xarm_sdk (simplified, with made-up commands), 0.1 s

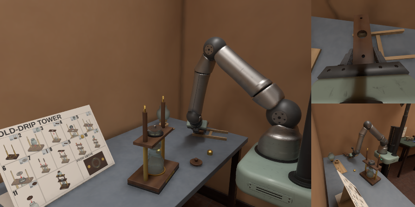R 496 -220 36, 22 -74 -63, -96 -28 0, 60. Base. Camera -89 929 550, 60 -75 -27, -78 -63 0
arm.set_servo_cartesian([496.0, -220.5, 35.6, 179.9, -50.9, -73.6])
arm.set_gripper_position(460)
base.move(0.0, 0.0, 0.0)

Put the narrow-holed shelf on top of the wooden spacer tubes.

arm.set_servo_cartesian([495.9, -218.2, 71.6, 180.0, -51.0, -73.5])
arm.set_gripper_position(359)
base.move(0.0, 0.2, 0.0)
